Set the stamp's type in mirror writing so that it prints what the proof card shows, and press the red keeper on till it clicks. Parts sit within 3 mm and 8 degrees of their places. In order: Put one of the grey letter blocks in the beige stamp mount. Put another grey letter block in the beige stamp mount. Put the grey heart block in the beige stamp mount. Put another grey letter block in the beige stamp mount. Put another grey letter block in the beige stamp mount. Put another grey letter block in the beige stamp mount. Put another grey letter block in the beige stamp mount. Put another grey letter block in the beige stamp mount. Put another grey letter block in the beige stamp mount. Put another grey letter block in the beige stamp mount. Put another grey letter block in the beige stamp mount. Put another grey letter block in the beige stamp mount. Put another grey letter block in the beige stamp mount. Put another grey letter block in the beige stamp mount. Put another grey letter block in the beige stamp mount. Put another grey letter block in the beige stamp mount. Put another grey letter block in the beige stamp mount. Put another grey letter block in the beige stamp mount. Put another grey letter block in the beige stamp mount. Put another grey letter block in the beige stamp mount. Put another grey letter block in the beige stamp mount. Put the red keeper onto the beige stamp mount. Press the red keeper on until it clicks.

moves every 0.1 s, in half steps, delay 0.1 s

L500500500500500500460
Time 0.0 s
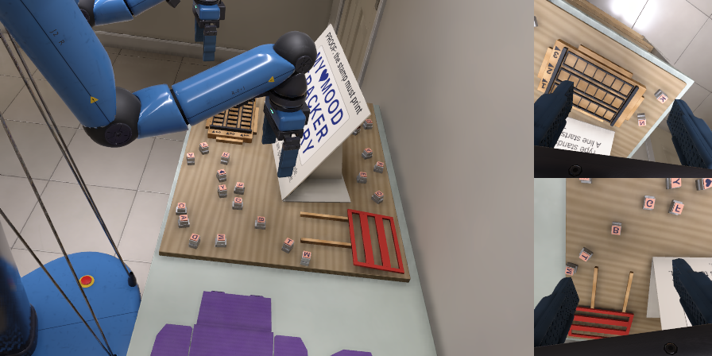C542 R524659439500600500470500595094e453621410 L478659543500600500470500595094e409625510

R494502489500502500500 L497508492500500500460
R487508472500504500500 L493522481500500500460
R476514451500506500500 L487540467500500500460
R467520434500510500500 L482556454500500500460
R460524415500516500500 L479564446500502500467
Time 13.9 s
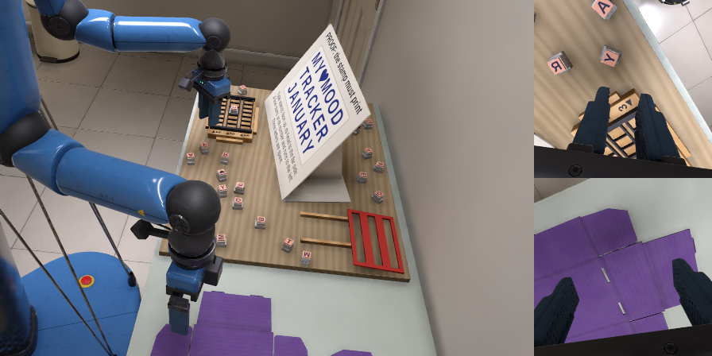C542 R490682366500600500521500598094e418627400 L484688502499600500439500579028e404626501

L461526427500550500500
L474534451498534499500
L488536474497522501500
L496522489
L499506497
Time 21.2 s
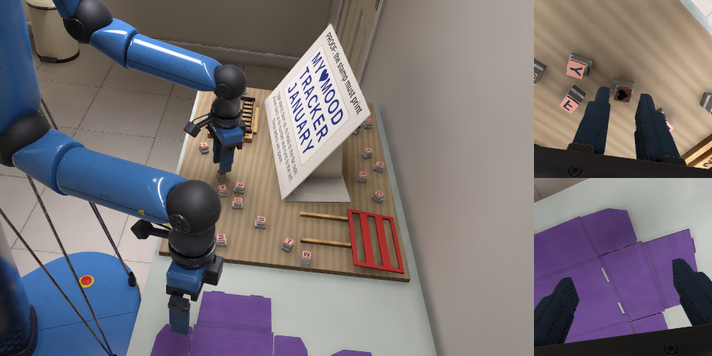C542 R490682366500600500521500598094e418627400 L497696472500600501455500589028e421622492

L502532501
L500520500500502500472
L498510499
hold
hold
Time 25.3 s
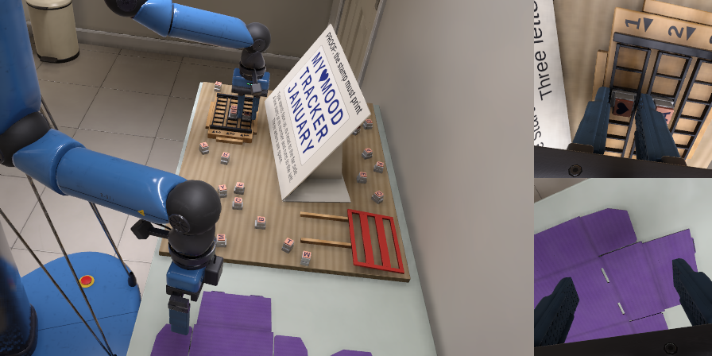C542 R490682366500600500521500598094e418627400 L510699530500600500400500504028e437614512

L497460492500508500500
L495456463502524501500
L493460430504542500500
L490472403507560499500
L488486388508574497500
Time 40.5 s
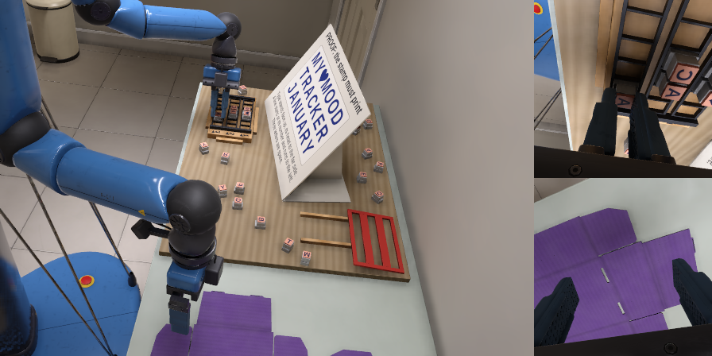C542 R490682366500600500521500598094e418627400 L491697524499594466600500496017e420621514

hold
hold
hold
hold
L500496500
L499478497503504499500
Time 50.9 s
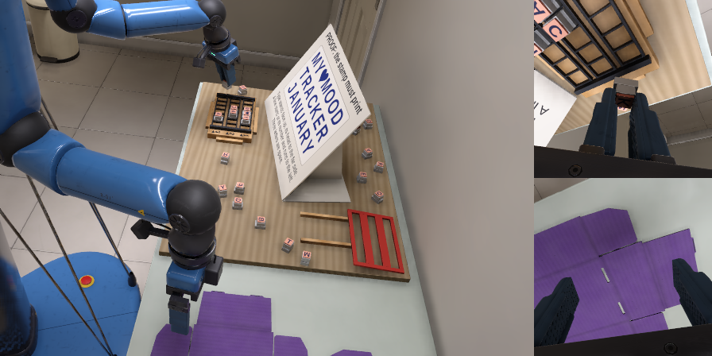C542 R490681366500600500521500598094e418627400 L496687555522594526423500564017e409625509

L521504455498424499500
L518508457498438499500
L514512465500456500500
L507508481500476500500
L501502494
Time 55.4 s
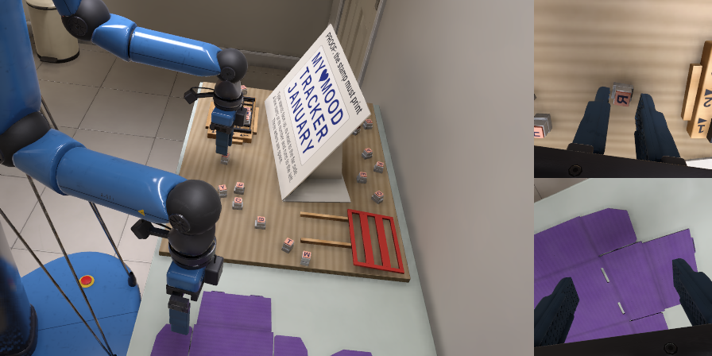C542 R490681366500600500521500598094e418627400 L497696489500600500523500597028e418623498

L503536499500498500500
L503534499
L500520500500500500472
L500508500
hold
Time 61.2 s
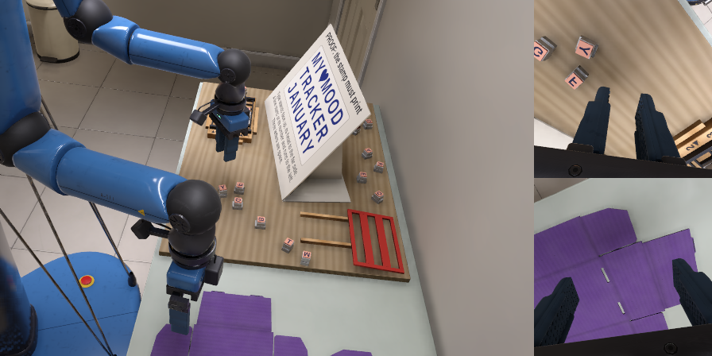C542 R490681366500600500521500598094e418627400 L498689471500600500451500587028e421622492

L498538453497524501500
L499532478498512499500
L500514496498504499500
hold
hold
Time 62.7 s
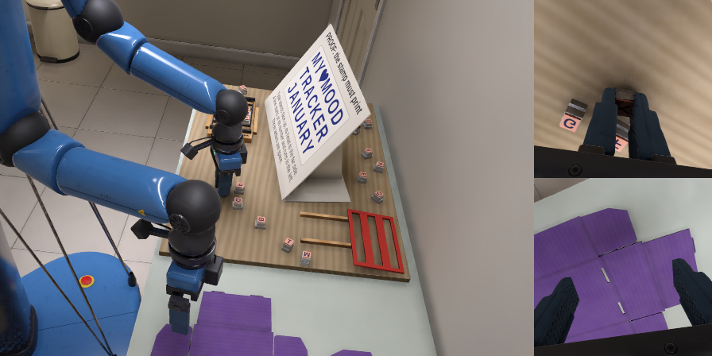C542 R490681366500600500521500598094e418627400 L498703458500600500471500596017e428618486

L500498500
L500478500
L500458504
L496444527500512500500
L494442555500528500500
L494460590500546500500
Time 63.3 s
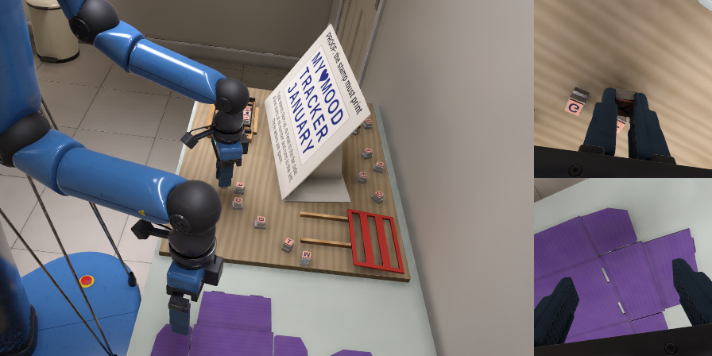C542 R490682366500600500521500598094e418627400 L498695461500600500475500597017e424620488

L493480620502564501500
L490494630502576501500
L490500630502582501500
L491502628502584501500
L493500625502586501500
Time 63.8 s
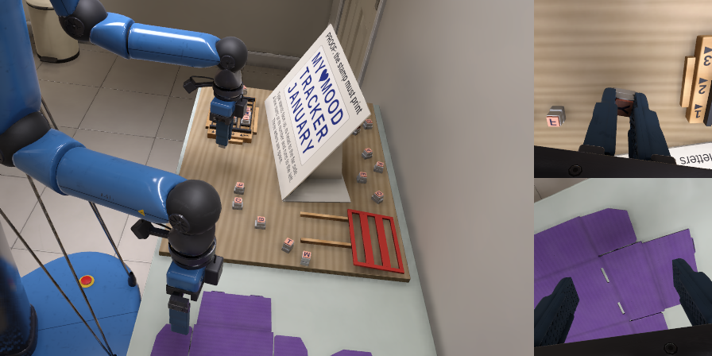C542 R490681366500600500521500598094e418627400 L496689491500600499535501594017e416624498

L491500624503588499500
L492500626501586498500
L492502631502584501500
L492502631502578501500
L492504617502564501500
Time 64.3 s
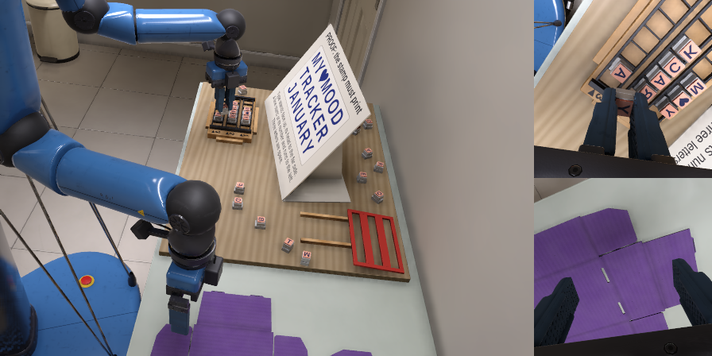C542 R490681366500600500521500598094e418627400 L494689526500600499592500539017e416623507

L492504602503550499500
L494508579501536498500
L497512554500522500500
L498508528502510501500
hold
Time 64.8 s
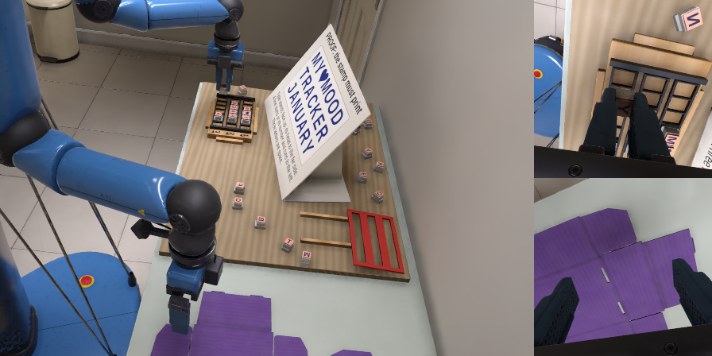C542 R490681366500600500521500598094e418627400 L492691551500600499600500497017e421621516

hold
hold
L498510499
L498522499
L500524500
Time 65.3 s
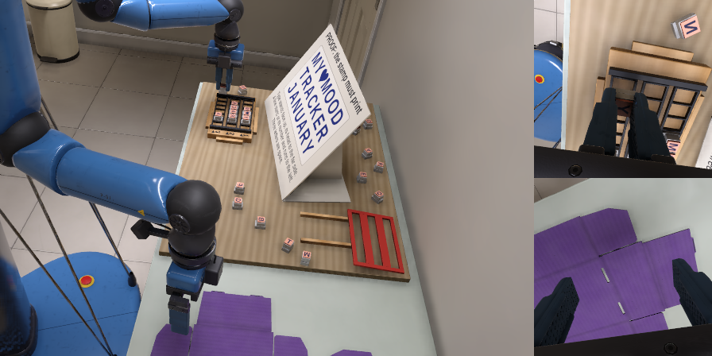C542 R490681366500600500521500598094e418627400 L492692552500600500600500496017e421621516

L500522500
L500518500
L500514500
hold
hold
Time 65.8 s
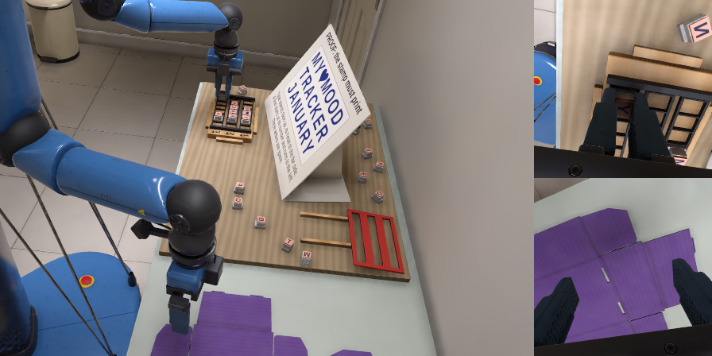C542 R490681366500600500521500598094e418627400 L492698552500600500600500496017e422620517

L500500500
hold
R502498501 L500500500500500500511
R517490506499498497500
R539480511499496493500 L500498500
R562468518496492485500 L500486500
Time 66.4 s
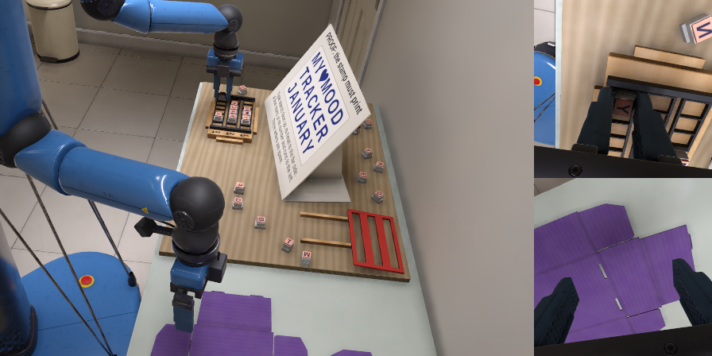C542 R493680367502600500521500598094e418628400 L492699552500600500600500496028e422620517

R579458524495488478500 L500472500
R585454526497486474500 L500462500
R583456525498486475500 L500458500
R567466522500490482500 L498474499
R546474515499494488500 L498492499
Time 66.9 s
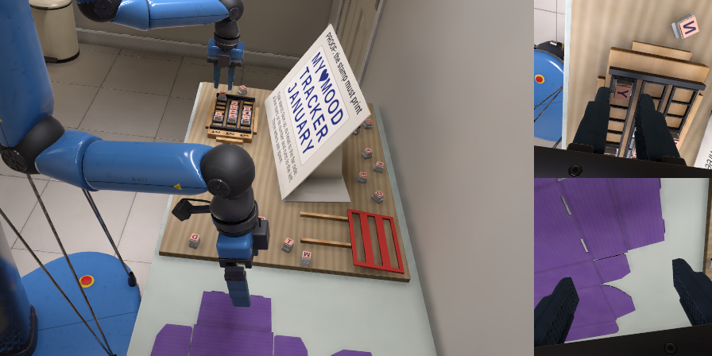C542 R514669373522598498509500600094e425628397 L492690552500600500600500496028e421621516

R525486507
hold
R498500499501500498500
hold
hold
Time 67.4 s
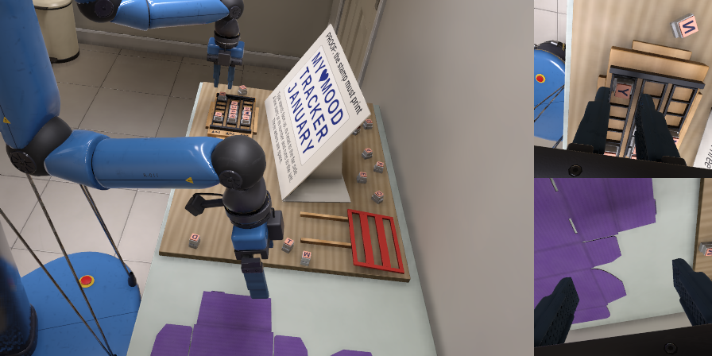C542 R519667375526597498508500600094e428627396 L492690552500600500600500496028e421621516

R500500500
R500504500 L500498500
R500512500e500514500 Le498514499
R499522502e502526501 Le496526498
R500528500e503532499 Le496534498
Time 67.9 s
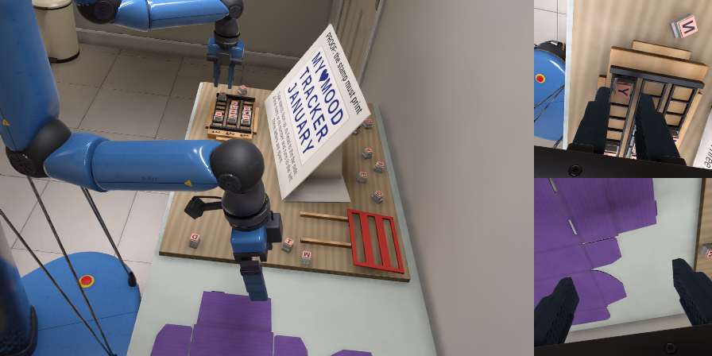C542 R519669375526597498508500600094e428628396 L491690552500600500600500496028e420622516

R500532500e503534499 Le498534499
R500534500e500536500 Le500536500
R500534500e500534500 Le500534500
R500530500e500532500 Le500532500
R500526500e500528500 L500500500e502526501
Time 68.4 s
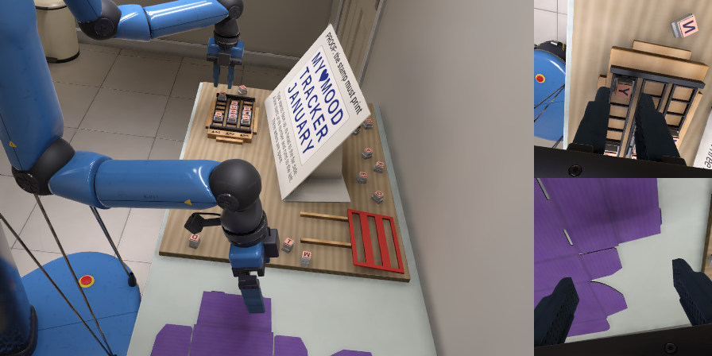C542 R519678375526597498508500600094e428638396 L491690552500600500600500496028e420632516

R500518500e500520500 Le502518501
R498510499e500510500
hold
hold
L500502500
hold
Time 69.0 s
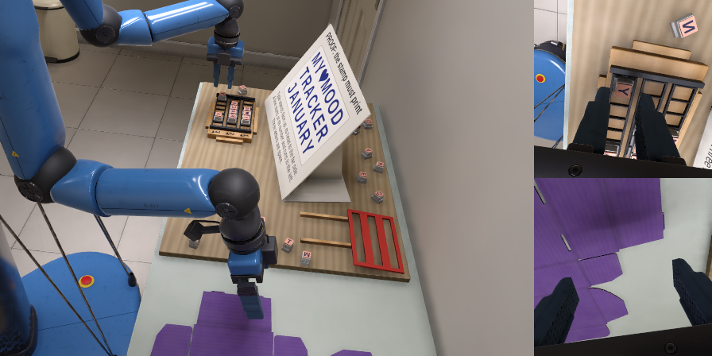C542 R519681375526597498508500600094e428642396 L491690552500600500600500496028e420636516

hold
L509494513500492500500
L521488530500480500500
L534490549500462500500
L546498563500446500500
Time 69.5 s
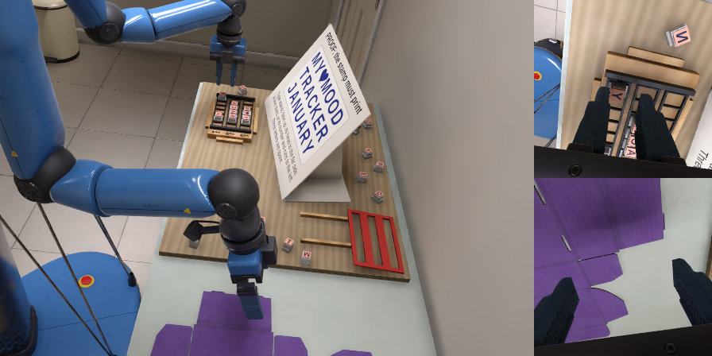C542 R518681375526597498508500600094e428642396 L494689555500600500600500503028e423634518

L548512567500440500500
L543526560501442498500
L528534539501456498500
L511534518501472498500
L502522505
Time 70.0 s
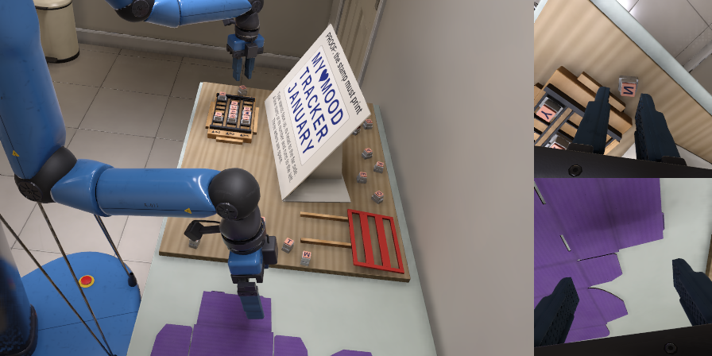C542 R519682375526597498508500600094e428642396 L505693570500600500586500551028e437624529

hold
L500500500500500500500
hold
L500500500
L500502500
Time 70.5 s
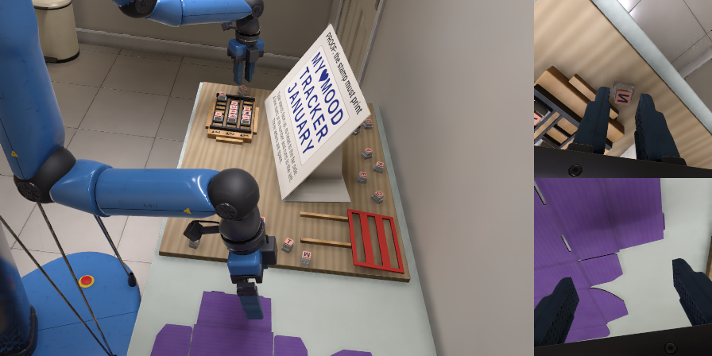C542 R518681375526597498508500600094e428642396 L505696571500600500583500556028e438623530

L500518500
L500534500
L500532500
L501520503502500501472
L500510500
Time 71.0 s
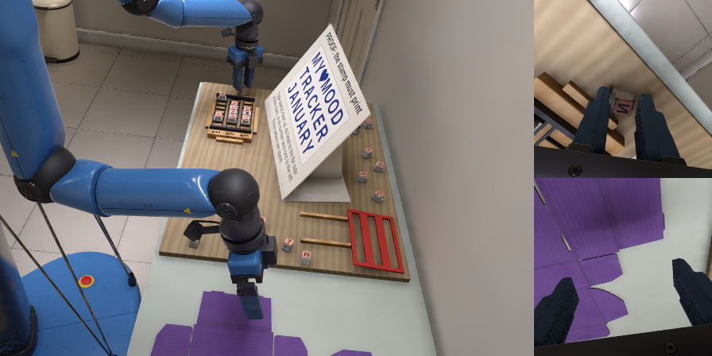C542 R518681375526597498508500600094e428642396 L505702571500600500583500556028e440621531

L500502500
hold
hold
hold
L500496500
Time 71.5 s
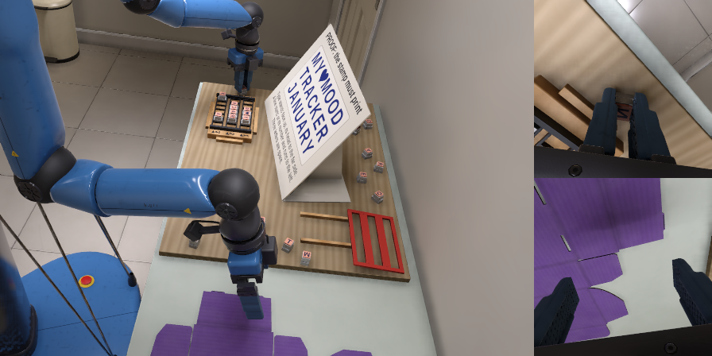C542 R518681375526597498508500600094e428642396 L505703571499600501583500556017e441620532

L500482500
L499464497
L494450484500506500500
L487444467500516500500
L475456435500530500500
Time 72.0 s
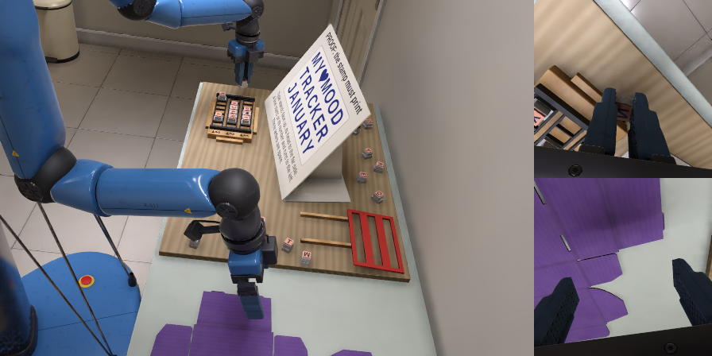C542 R519682375526597498508500600094e428642396 L505695569500600501585500553017e438624529

L465474409498544499500
L459488395499552502500
L460498396499554502500
L464504406499546502500
L468506421497536501500
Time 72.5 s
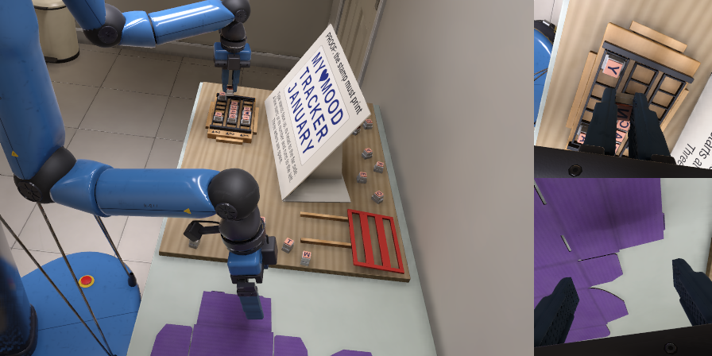C542 R518682375526597498508500600094e428642396 L495689544500600501599499512017e423635515

L477510441497524501500
L485512460500514500500
L492508479500508500500
hold
hold
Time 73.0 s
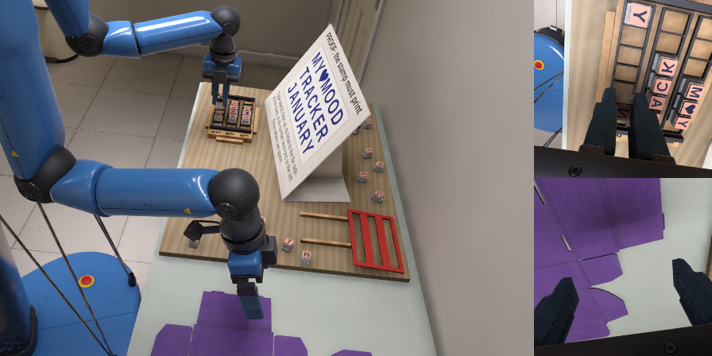C542 R518681375526597498508500600094e428642396 L491691532500600501600500495017e414639508

hold
L502512501500498500500
L502524501
L500524500
L500522500
L498520499
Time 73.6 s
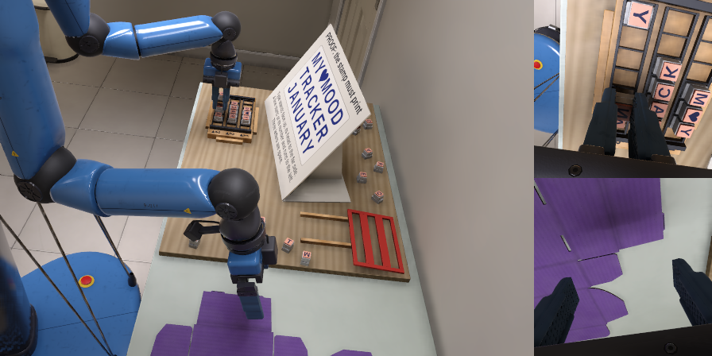C542 R518682375526597498508500600094e428642396 L491695532500600500600500496017e415639508

L500514500
L500508500
hold
hold
L500498500500500500511
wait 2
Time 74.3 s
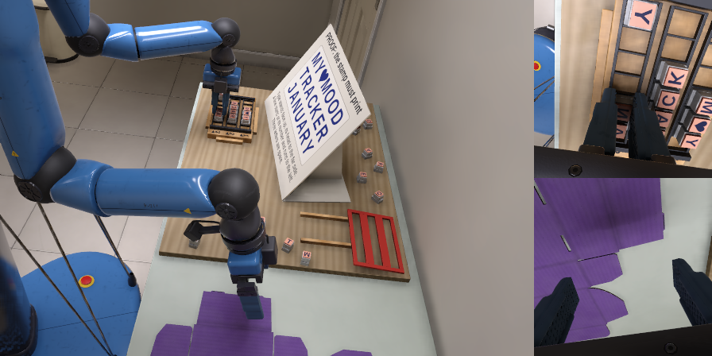C542 R518682375526597498508500600094e428642396 L491699532500600500600500496017e415639508

hold
hold
hold
L498496499
L498480499
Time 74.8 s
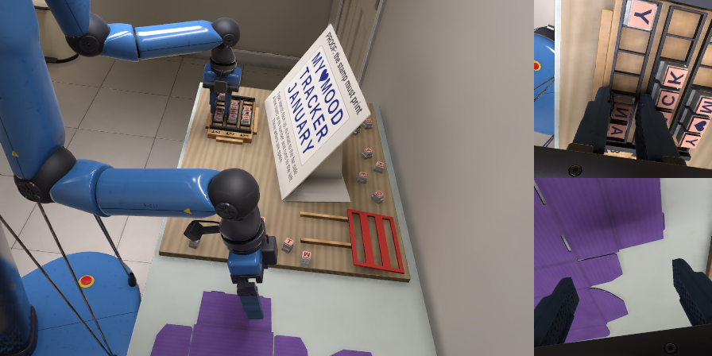C542 R518682375526597498508500600094e428642396 L491699532500600500600500496028e415639508

L499464493500496500500
L498456466499490502500
L496458437499484502500
L496472410499476502500
L494486389500468504500
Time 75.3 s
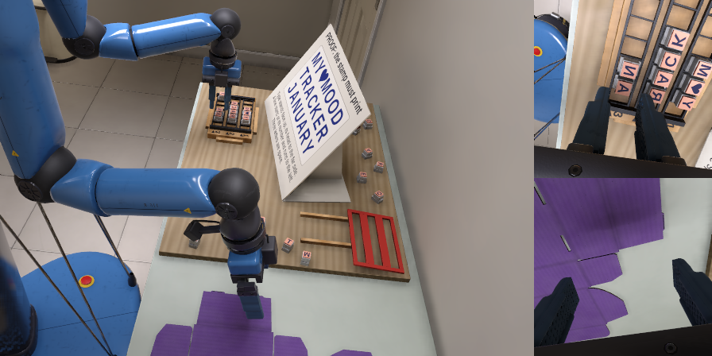C542 R518681375526597498508500600094e428642396 L491689522500600500600500506028e413639506

L494496380499464506500
L494500380497460505500
L494500380496456505500
L495500378496454505500
L493500378496452505500
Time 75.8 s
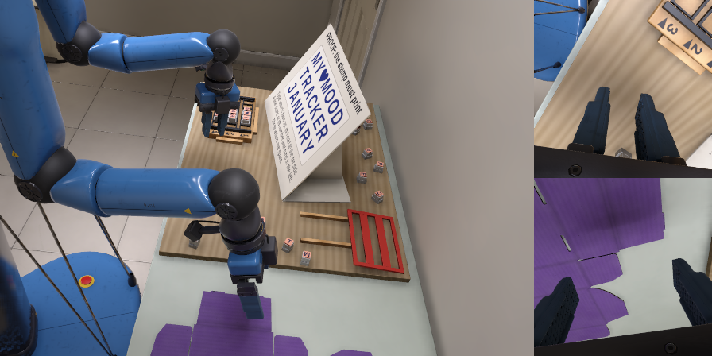C542 R519682375526597498508500600094e428642396 L489688489495600498591505542028e413640499

L493500378496452505500
L496500377496452505500
L496500377494452504500
L495500378494454504500
L495500378494456504500
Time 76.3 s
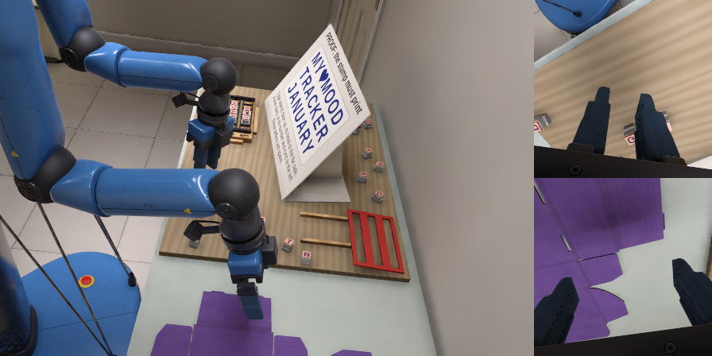C542 R518682375526597498508500600094e428642396 L487688456493600493562510578028e417638491

L495500378495460502500
L493504382495464502500
L495514396495470502500
L498524413496478500500
L498532442496484500500
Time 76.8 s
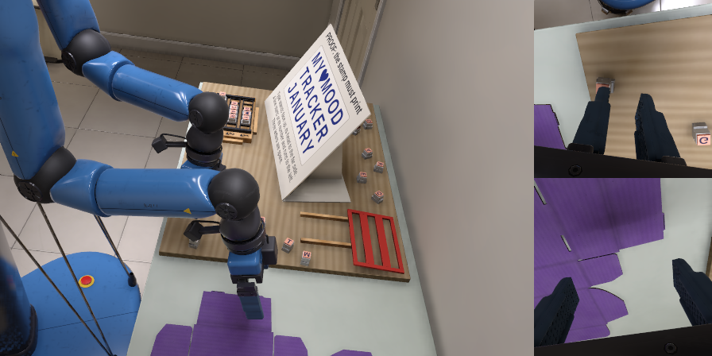C542 R518682375526597498508500600094e428642396 L486690425495599487533514593028e423634479

L498534471496490500500
L501522489498496499500
hold
hold
hold
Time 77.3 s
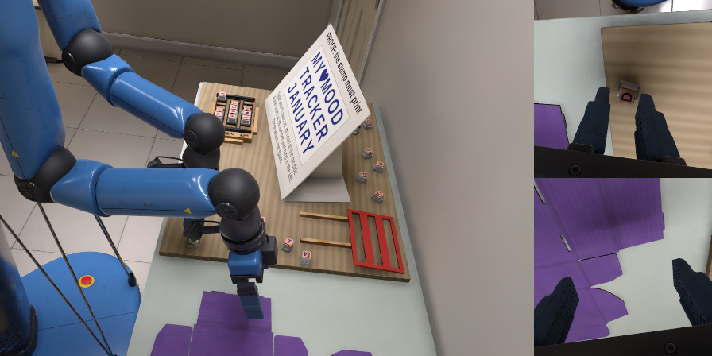C542 R518681375526597498508500600094e428642396 L486696419495599486527515595028e424632475

L504520502500498500500
L505538503
L504532502498498499500
L502520501498498499472
hold
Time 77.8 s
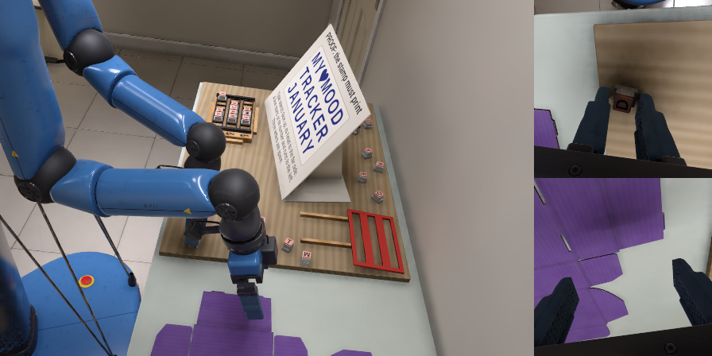C542 R519682375526597498508500600094e428642396 L486702419496599485526516595028e425631475

L498502499
hold
hold
hold
L500498500
L500480500
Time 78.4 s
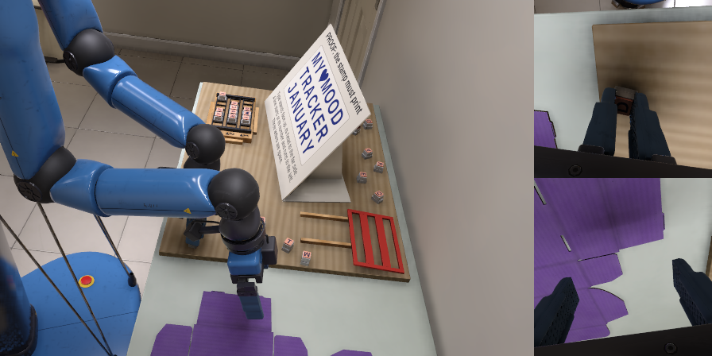C542 R518682375526597498508500600094e428642396 L486703419496599485526516595017e425631475

L500458504500502500500
L504444524500506500500
L509442551500512500500
L516460585502520501500
L521480611502526501500
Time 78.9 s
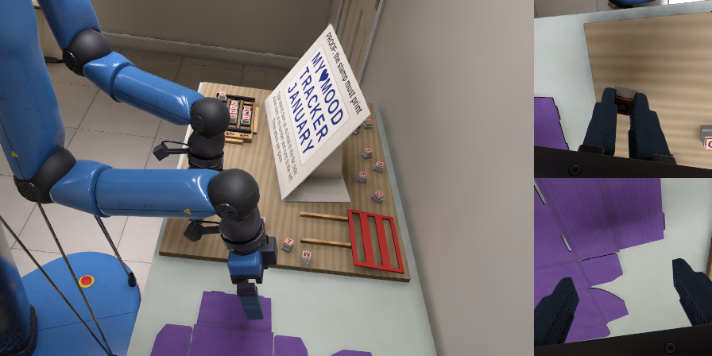C542 R518682375526597498508500600094e428642396 L488690427495599485532516593017e424633478

L524492624500532500500
L523498626500536500500
L523500626502538501500
L523500626503540499500
L523500626503542499500
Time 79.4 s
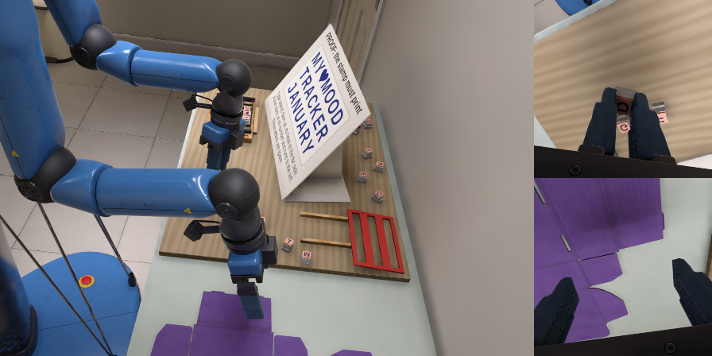C542 R519681375526597498508500600094e428642396 L494689461491599487560516578017e423636490

L523502626502544501500
L523502626502546501500
L525500626503546499500
L525500626501544498500
L525500626501542498500
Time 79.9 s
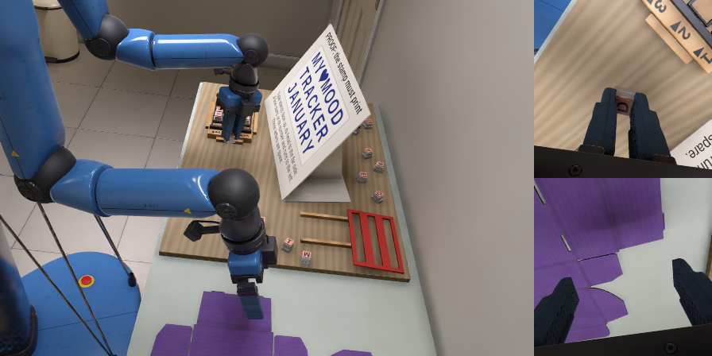C542 R519682375526597498508500600094e428642396 L500689495487599493587515546017e428634499

L525498626503542499500
L525500626503540499500
L525500626501536498500
L524500624501534498500
L521502611503528499500
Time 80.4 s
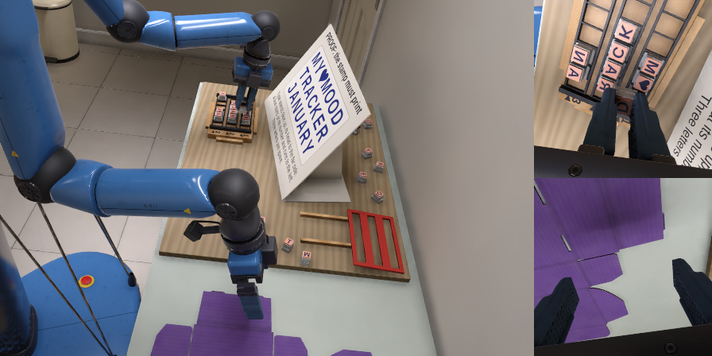C542 R518682375526597498508500600094e428642396 L507689530486599497598514512017e437629511

L519504597503520499500
L514508575501514498500
L509510551501510498500
L506506525
hold
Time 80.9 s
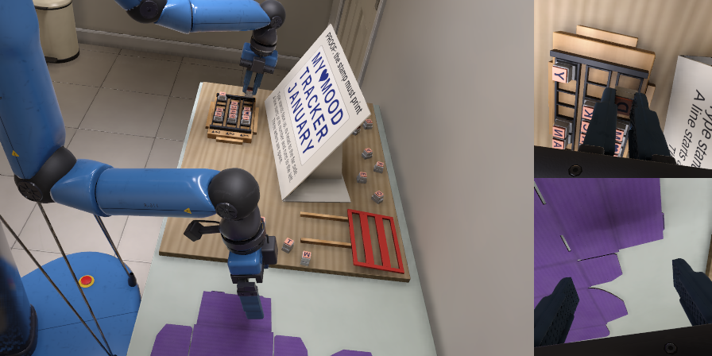C542 R519682375526597498508500600094e428642396 L511691551486599500599514496017e445621522

L500500500
hold
hold
L498510499501500498500
L498522499500500496500
